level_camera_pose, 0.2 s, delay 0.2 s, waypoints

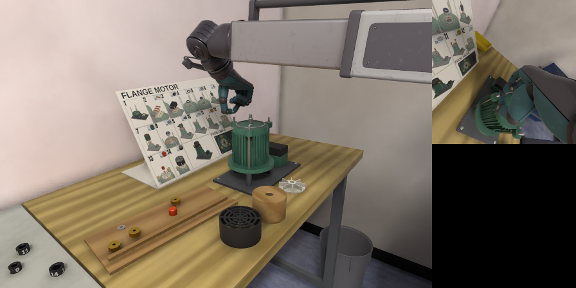R 44 184 777, 1 100 0, 69 -1 72, 0, tips 18 35 104, 19 59 104, 7 32 73, -8 29 66, -17 31 59. Base. Camera 1194, -1 33 94, 100 4 0
R511546444501600500569499572000t500500500i500500500m500500500r500500500l500500500 B500500500

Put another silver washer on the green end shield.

R512547446502600502569498573000t499502498i500497498m500500501r500500499l501500501 B501500500
